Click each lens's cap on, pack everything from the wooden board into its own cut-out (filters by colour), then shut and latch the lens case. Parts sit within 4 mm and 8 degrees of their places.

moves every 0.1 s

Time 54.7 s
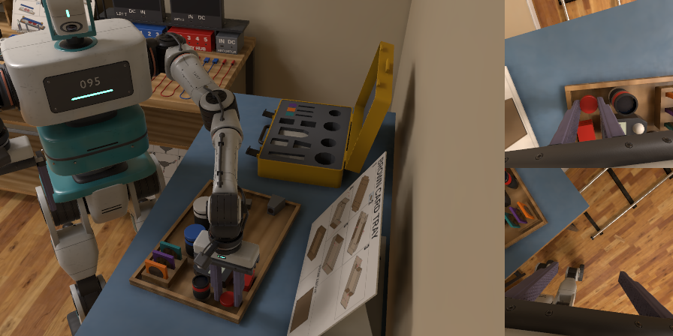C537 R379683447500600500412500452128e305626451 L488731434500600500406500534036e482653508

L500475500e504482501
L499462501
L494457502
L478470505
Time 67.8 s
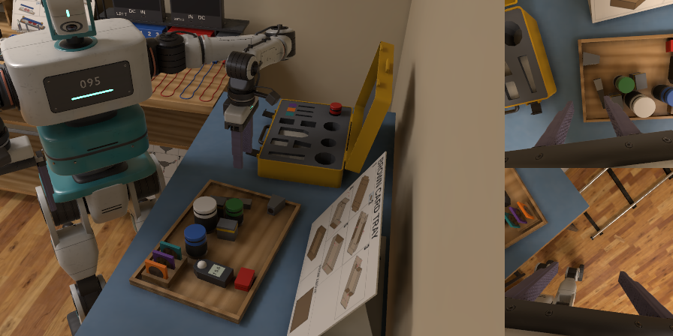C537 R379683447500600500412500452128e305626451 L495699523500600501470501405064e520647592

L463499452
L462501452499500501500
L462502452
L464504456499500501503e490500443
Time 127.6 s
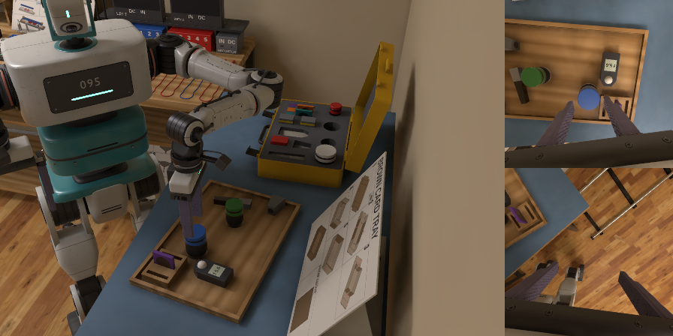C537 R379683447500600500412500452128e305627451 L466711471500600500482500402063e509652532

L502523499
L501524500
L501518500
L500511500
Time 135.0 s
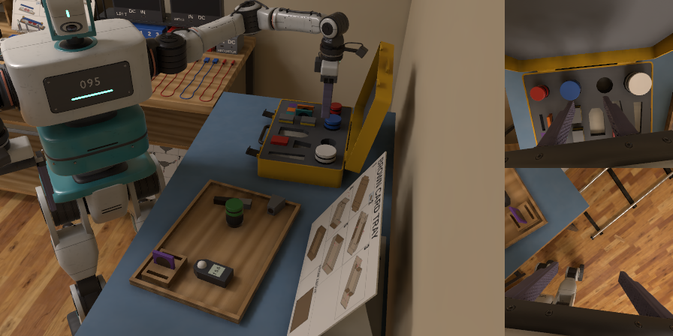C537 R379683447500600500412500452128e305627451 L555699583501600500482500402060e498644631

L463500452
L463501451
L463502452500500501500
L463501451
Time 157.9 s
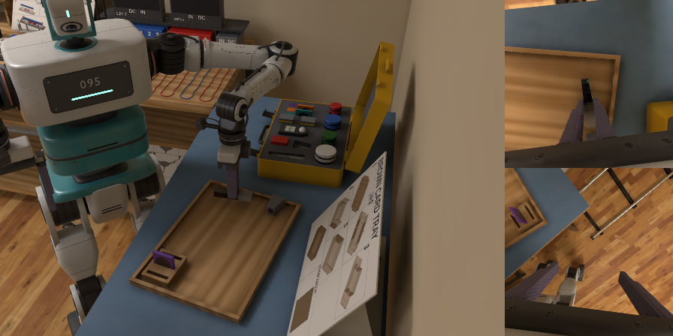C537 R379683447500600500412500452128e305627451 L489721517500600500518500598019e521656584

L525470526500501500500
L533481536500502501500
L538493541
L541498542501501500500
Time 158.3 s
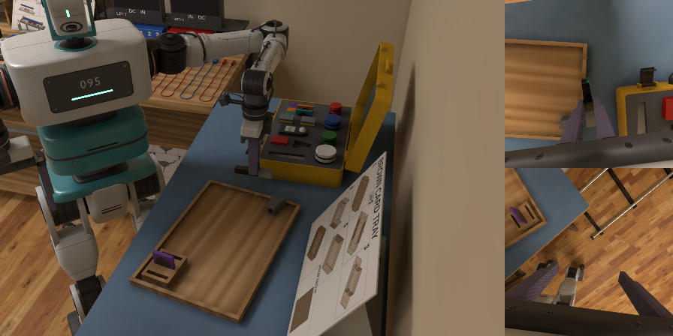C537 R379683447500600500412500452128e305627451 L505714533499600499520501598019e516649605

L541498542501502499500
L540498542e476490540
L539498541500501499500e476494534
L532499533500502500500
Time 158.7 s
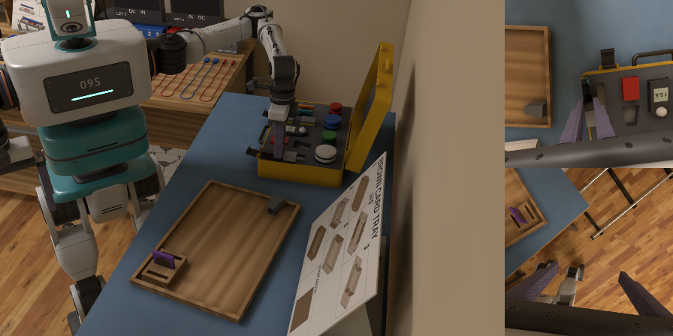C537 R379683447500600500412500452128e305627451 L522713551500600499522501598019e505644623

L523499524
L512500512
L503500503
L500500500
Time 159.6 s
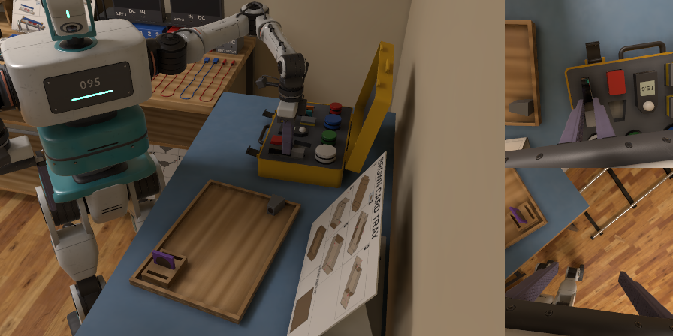C537 R379683447500600500412500452128e305627451 L526716556500600500523500597019e502643627

L500510500
L500506500
L500502500500501499500
hold
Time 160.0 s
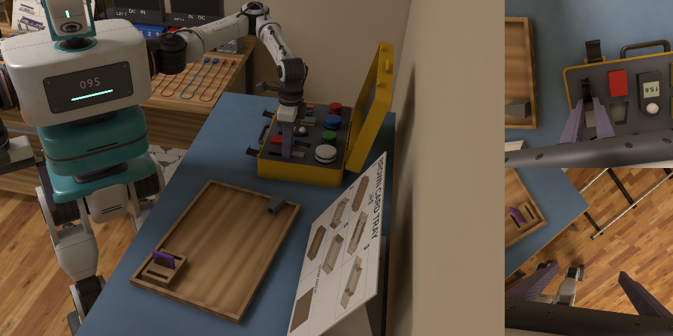C537 R379683447500600500412500452128e305627451 L526718556500600500523500597019e502643627

L500501500500500500500
hold
L500500500
L500499500500500500510
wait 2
L500499500
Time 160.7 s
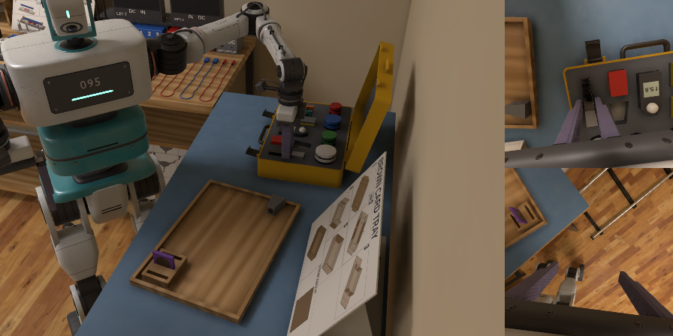C537 R379683447500600500412500452128e305627451 L526718556500600500523500597029e502643627

L500497500
L500486500500501500500
L499476495500502500509
L495479478500504500500
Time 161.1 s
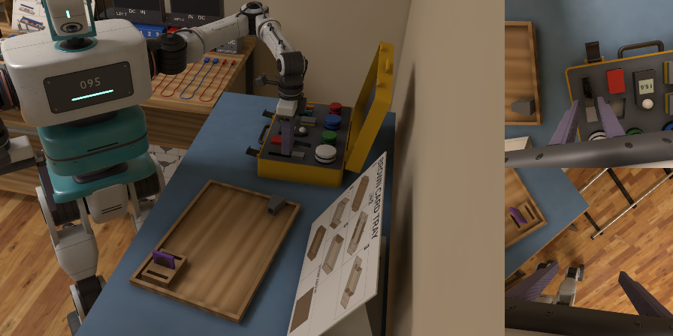C537 R379683447500600500412500452128e305627451 L526712555501600500525500597038e502643627

L491488459501507501507
L489495449501508501500
L488499446500508500507
L488500446499507500500
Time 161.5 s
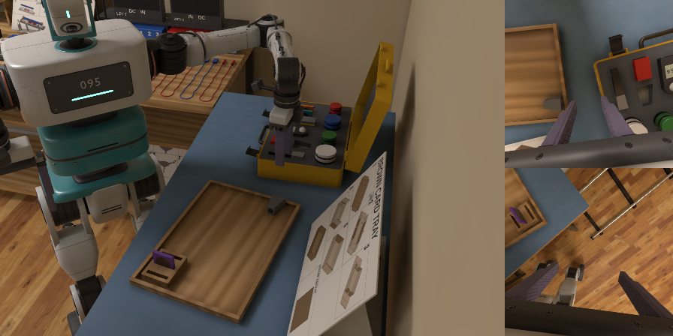C537 R379683447500600500412500452128e305627451 L522709534500600500536500593052e515648609

L488501447500506500507
L489508451500507500500e514509452
L491515458499507499503e508507461
L494521476499505499500e503507479
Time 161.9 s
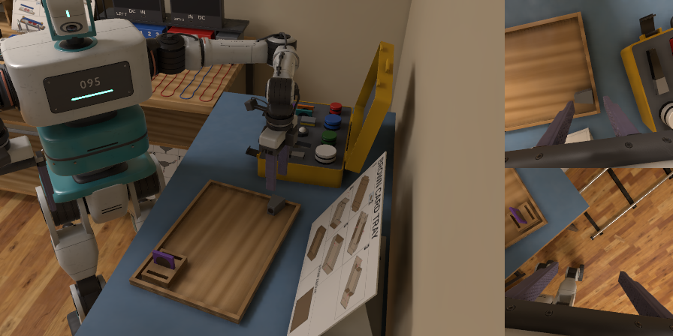C537 R379683447500600500412500452128e305626451 L517711515500600501544499590062e521652587

L498524494499503500500e500506496
L501516500499502500500e500501503
Le500499503
hold
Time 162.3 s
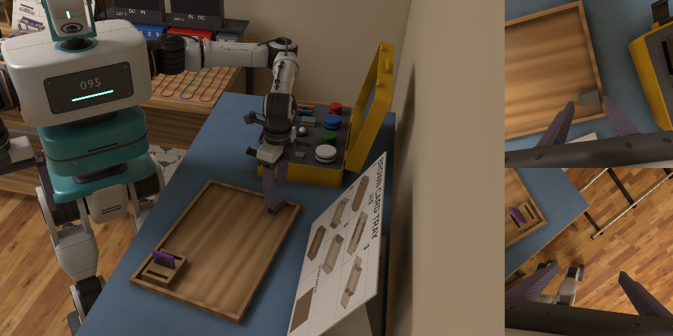C537 R379683447500600500412500452128e305627451 L516719511500600500548500588062e521653586

hold
hold
hold
L500512500500499500500
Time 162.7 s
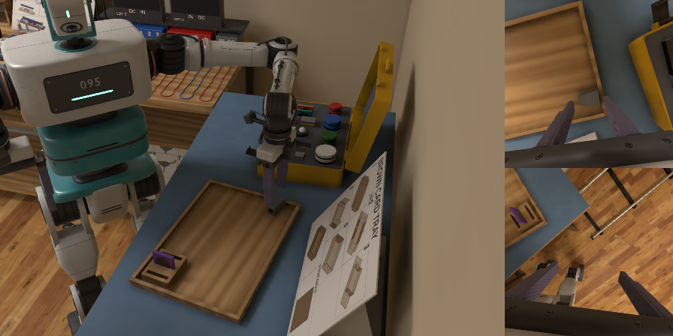C537 R379683447500600500412500452128e305627451 L516719511500600500548500588062e521653586

L500522500500498500500
L501522500
L500515500
L500508500
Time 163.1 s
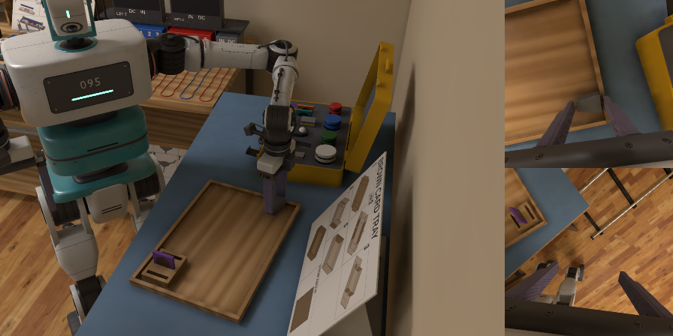C537 R379683447500600500412500452128e305627451 L516727511500600500547500588062e521656586

L500502500
hold
L500500501500500500460
L500500500500500500460
L500500500500500500460
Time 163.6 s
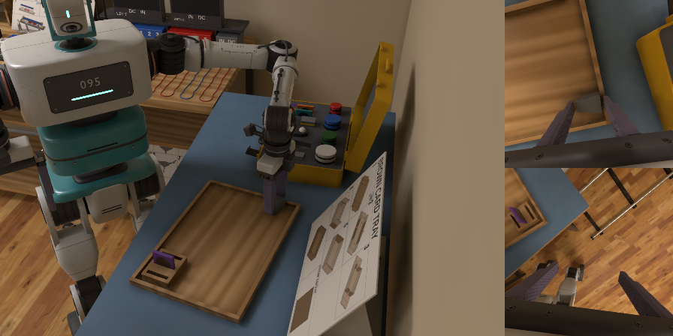C537 R379683447500600500412500452128e305627451 L516728511500600500547500588062e521656586

hold
hold
L500500500500500500490
L500500500500500500490
L500500500500500500490
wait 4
L500484501500494500500
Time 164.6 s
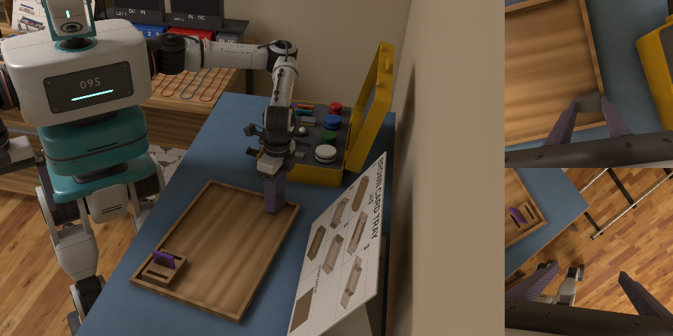C537 R379683447500600500412500452128e305627451 L516728511500600500547500588049e521656586

L501467503500487500500
L506459514500475500500
L511462528500463500500
L516475542500460501500
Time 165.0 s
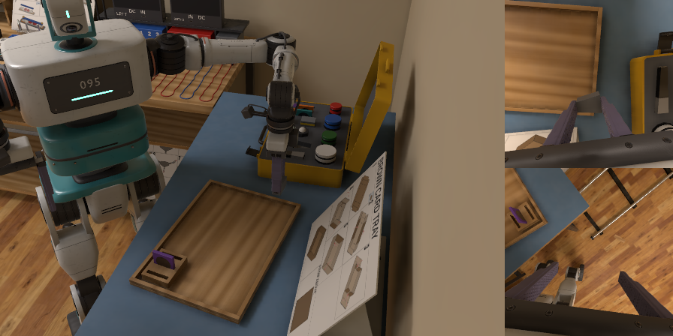C537 R379683447500600500412500452128e305627451 L519712518501600500511500599049e520651593

L519489552500462501500
L520498556501464501500
L521500555501464500500
L520500552501461500500
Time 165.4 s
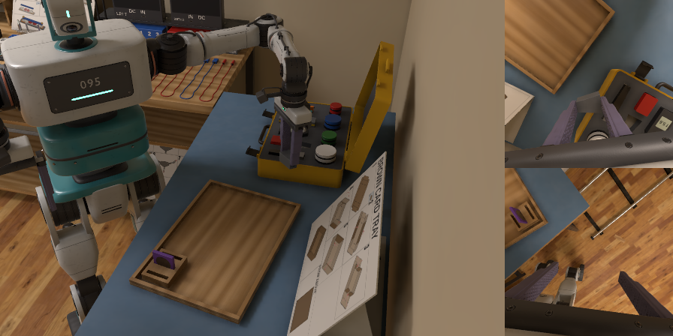C537 R379683447500600500412500452128e305627451 L528709541500600499454500589049e511646615

L519500550501459500500e475493537
L519500549500458500500
L518500547500459500500
L513504536501467500500
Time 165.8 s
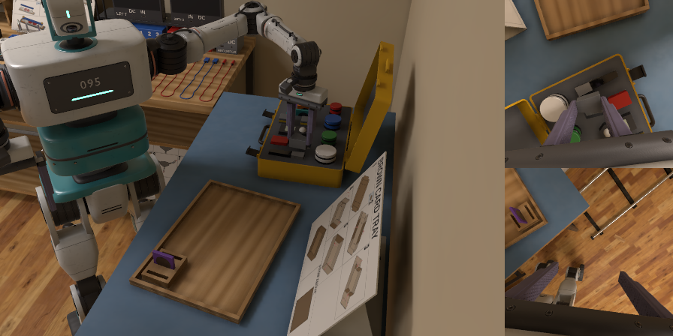C537 R379683447500600500412500452128e305627451 L536709563500600499410500543049e500642629

L509507523501477500500
L504505511501488500500
L501501503
hold
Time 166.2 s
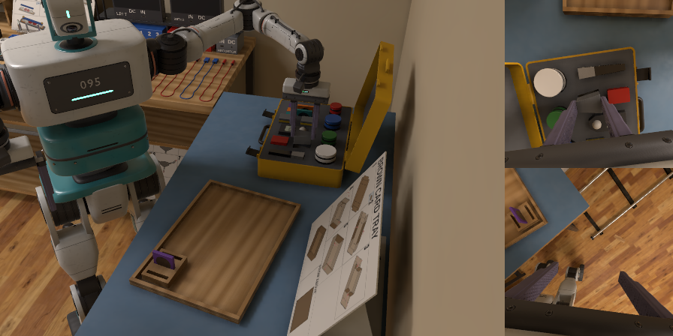C537 R379683447500600500412500452128e305627451 L539711570500600500403500522049e497641632

hold
L499506499
L499511500
L499512500
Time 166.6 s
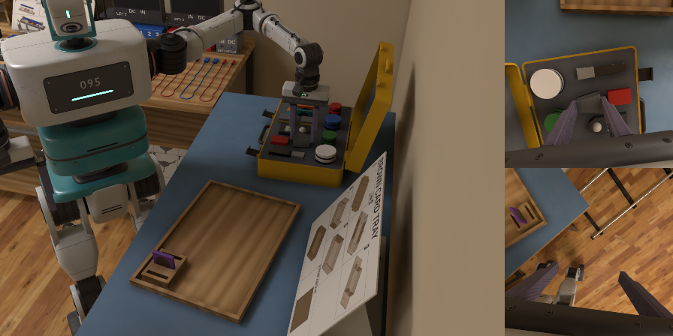C537 R379683447500600500412500452128e305627451 L538714570500600500403500523049e497641632

L500511500
L500511500
L500509500
L500505500
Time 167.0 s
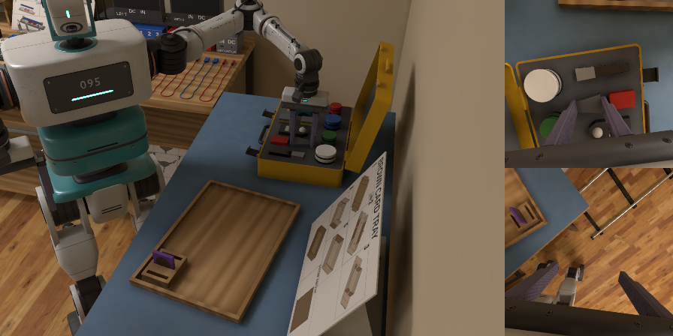C537 R379683447500600500412500452128e305627451 L538718570500600500403500523049e497641632

L500502500
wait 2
L500500500
L500499500500500500510
L500499500500500500509
hold
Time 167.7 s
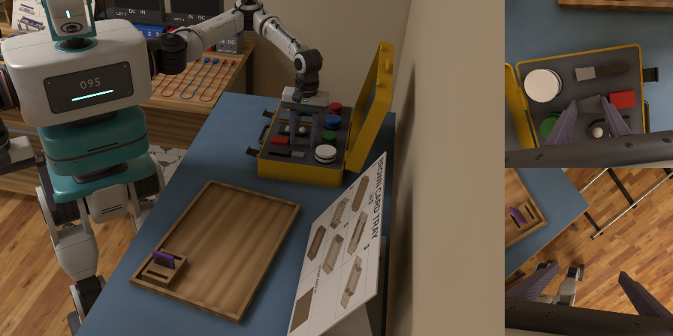C537 R379683447500600500412500452128e305627451 L538718569500600500403500523049e497641632

hold
L500497500
L500484499500498500500
L496471495500496500496
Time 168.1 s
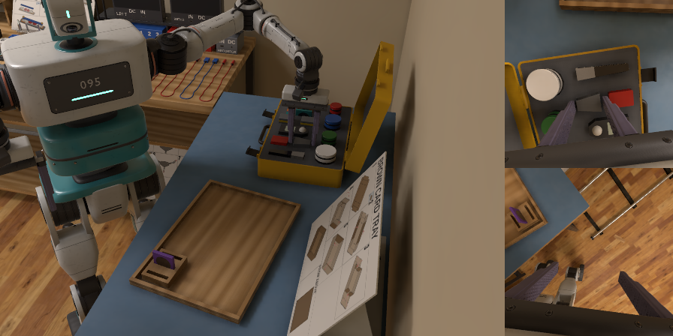C537 R379683447500600500412500452128e305627451 L538717570500600500403500523058e497641632

L483475479500491500500e506504495
L470486461500485500496e515509487
L464495452500483500500
L462499451500483500497
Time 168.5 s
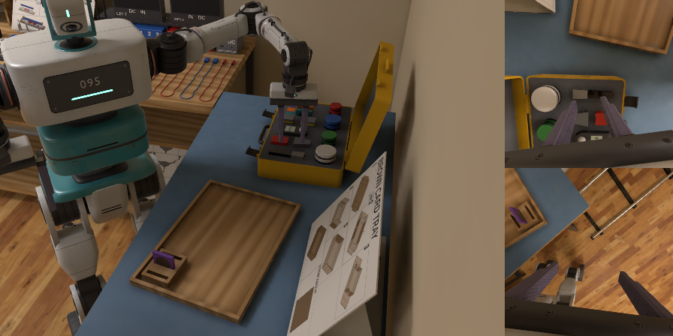C537 R379683447500600500412500452128e305626451 L529707558501600500400501505050e503643626

L461500451500483501500
L461500451500483501496
L461501450500484501500
L461501450499484501497
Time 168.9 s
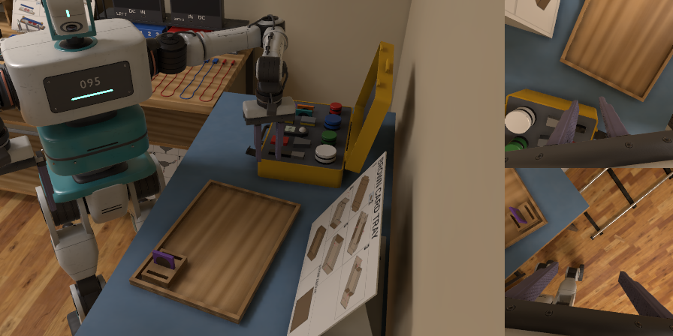C537 R379683447500600500412500452128e305626451 L510707533501600501403501477043e515648607

L461500451499483501500
L461500451500483500496
L462500450500483500500e509509434
L462500450499483501497
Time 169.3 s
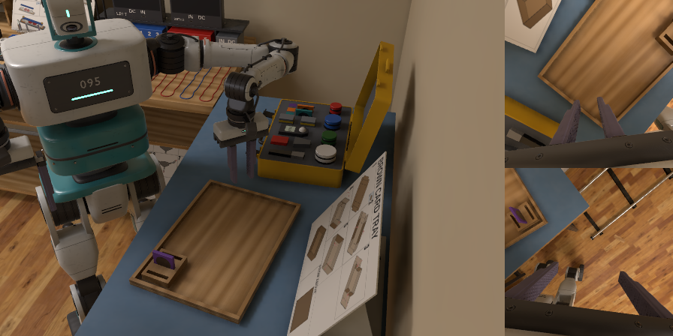C537 R379683447500600500412500452128e305627451 L494708514501600501410501456036e522653578

L462500451499483500500
L461500451499483500496
L461500450499484501500
L461500450499484501497
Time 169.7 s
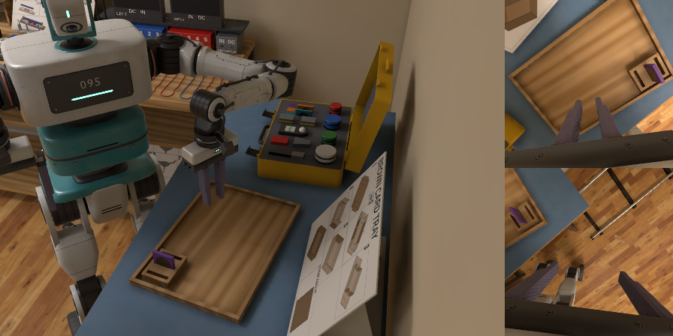C537 R379683447500600500412500452128e305627451 L475707489500600501427501432029e517655549

L461500451499483500500e473497444
L462501450499483500496e470494449
L462500450498483500500e466496453
L464502453498484500500
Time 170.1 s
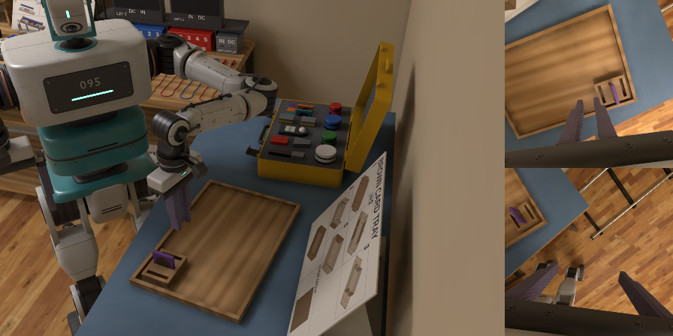C537 R379683447500600500412500452128e305627451 L457707467500600501447501415022e503654524

L474509465499487500500
L485516479499490500500
L494512490498494501500
L499504497498498501497
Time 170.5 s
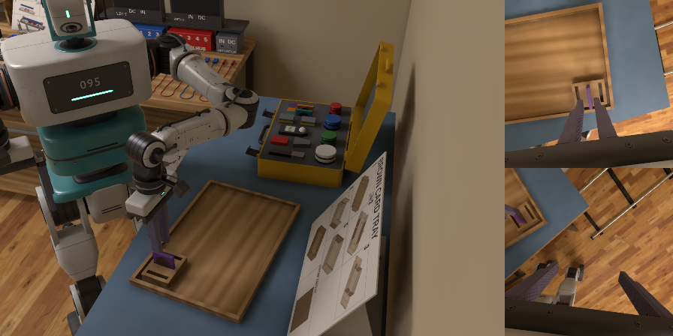C537 R379683447500600500412500452128e305627451 L449712456500600501460501408022e493656516

L501500500499500500497
L500500500500500500497
hold
hold
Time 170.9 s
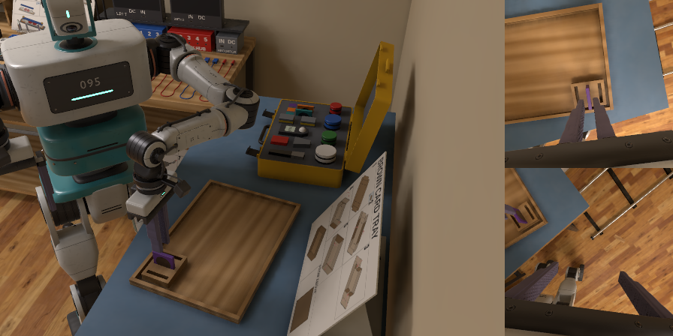C537 R379683447500600500412500452128e305627451 L449712456500600500461500408019e493656516

hold
L501514499
L502526499500501500500
L502525500
